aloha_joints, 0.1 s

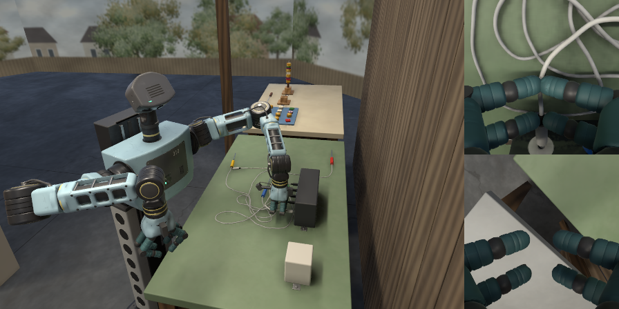R joints -17 114 38 120 -61 94 156, 371 -298 205, 0 -1 -100, 41 91 -1, 18, tips 19 -17 109, 19 17 109, -19 17 109, -19 -17 109. L joints 109 51 -118 107 -82 74 160, 457 219 25, 0 0 -100, -30 95 0, 0, tips 19 5 109, 19 -7 110, -19 -9 107, -19 9 107. Torso joints 637. Base. Camera 935 -742 853, -52 72 -47, 83 56 -5
[1.902, 0.894, -2.063, 1.875, -1.438, 1.295, 2.787, 0.00, 0.019, 0.005, 0.109, 0.019, -0.007, 0.110, -0.019, -0.009, 0.107, -0.019, 0.009, 0.107, -0.297, 1.985, 0.655, 2.087, -1.069, 1.647, 2.725, 0.16, 0.019, -0.017, 0.109, 0.019, 0.017, 0.109, -0.019, 0.017, 0.109, -0.019, -0.017, 0.109, 0.637, 0.000, 0.000, 0.000]

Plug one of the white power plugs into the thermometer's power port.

[1.896, 0.885, -2.060, 1.852, -1.435, 1.294, 2.773, 0.00, 0.019, 0.001, 0.106, 0.019, 0.000, 0.104, -0.019, -0.006, 0.105, -0.019, 0.005, 0.105, -0.300, 1.989, 0.655, 2.084, -1.068, 1.645, 2.724, 0.16, 0.019, -0.017, 0.109, 0.019, 0.017, 0.109, -0.019, 0.017, 0.109, -0.019, -0.018, 0.109, 0.637, 0.000, 0.000, 0.000]
